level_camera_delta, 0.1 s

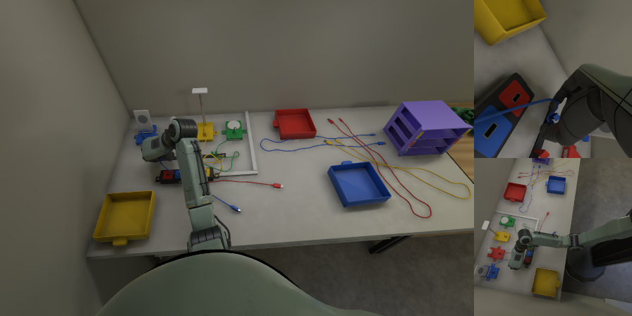R -296 690 543, -6 91 40, -99 -2 -12, 20, tips 20 29 149, 20 83 150, 8 53 89, -13 48 79. Base. Head -17 51. Camera 720, 0 78 62, 100 0 0

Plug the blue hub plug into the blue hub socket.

R501475496501501500499t500500500i500500500m500500500r500500500 B500500500 E501500
